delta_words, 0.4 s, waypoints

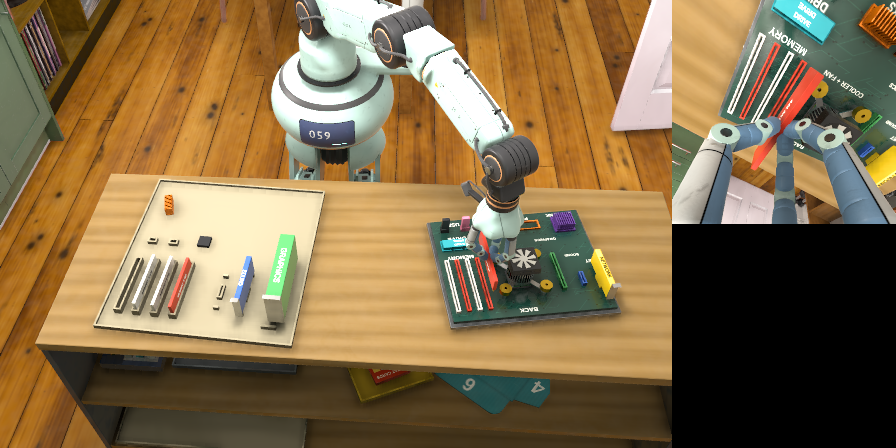R 268 1060 873, 0 100 0, 100 0 8, 0, tips 0 -12 145, 3 4 145, -6 5 143. Base. Camera 1176, -3 74 67, 100 4 0

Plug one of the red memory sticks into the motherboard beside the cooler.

R down 33 near 1 tipaway 0 open 55t500539467i460475443m539476450 B500500500
